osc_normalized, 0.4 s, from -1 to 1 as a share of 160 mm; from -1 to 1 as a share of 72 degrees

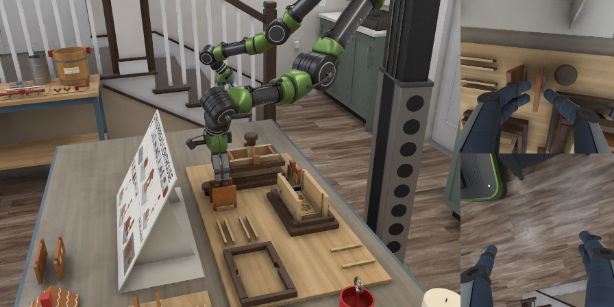R 569 -398 -15, 0 0 -100, 100 0 0, 126, tips 0 -75 146, 12 74 147, -12 74 147. L 595 545 85, -3 12 -99, 21 -97 -13, 20, tips 0 19 145, 12 -18 146, -12 -18 146. Base. Camera 565 1639 699, 0 -90 -44, -100 2 -4

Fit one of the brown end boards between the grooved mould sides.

[0.000, 0.000, 0.000, 0.000, 0.000, 0.000, -1.00, 0.000, 0.000, 0.000, 0.000, 0.000, 0.000, 0.000, 0.000, 0.000, -0.003, 0.000, -0.005, 0.000, 0.000, 0.000, 0.77, 0.000, -0.027, 0.000, 0.000, 0.026, 0.000, 0.000, 0.026, 0.000, 0.000, 0.000, 0.000]
